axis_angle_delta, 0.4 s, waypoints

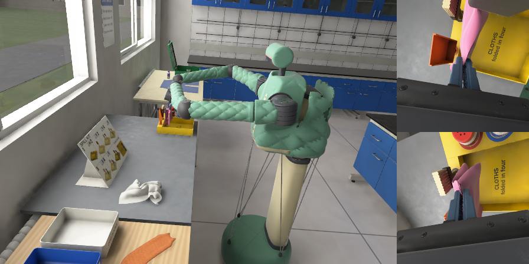R 766 -558 220, 25 -9 -96, -97 -1 -25, 4. L 766 -449 219, 25 -31 -92, -97 0 -26, 4. Base. Camera 544 1641 978, -1 -91 -42, -100 -2 8

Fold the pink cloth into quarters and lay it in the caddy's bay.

right position: -1.3 0.0 -6.1; rotation: 0.00 -1.00 -0.04 10.7; gripper: 0.6
left position: -1.3 0.1 -6.0; rotation: -0.02 -1.00 -0.01 10.2; gripper: 0.6
base: 0.0 -0.1 0.0
